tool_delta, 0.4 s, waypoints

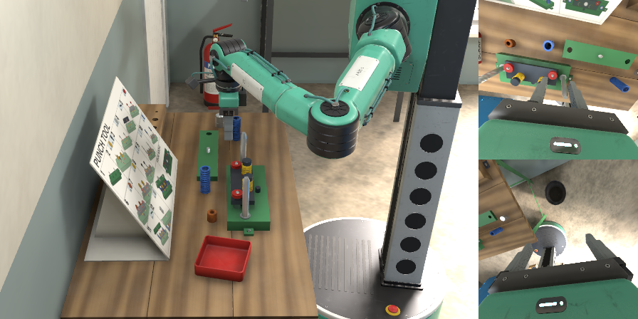R 36 626 2007, 0 100 0, 14 0 99, 110. L -14 799 1406, 0 100 0, -3 0 100, 43. Base. Camera 962, 1 53 85, 100 -2 0

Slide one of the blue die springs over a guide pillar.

R500499500 L559462565500500500500 B500500500
